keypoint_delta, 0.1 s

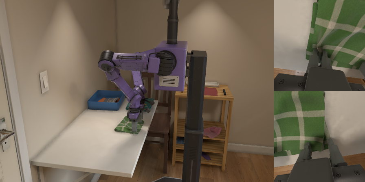R 22 718 1594, 1 100 0, 21 0 98, 44. L -16 727 1456, 1 100 0, 22 -1 98, 10. Base. Camera 1526, 0 31 95, 100 0 0

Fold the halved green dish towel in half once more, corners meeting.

R500509499500500506498500494 L500501500499500495501500505 B500500500
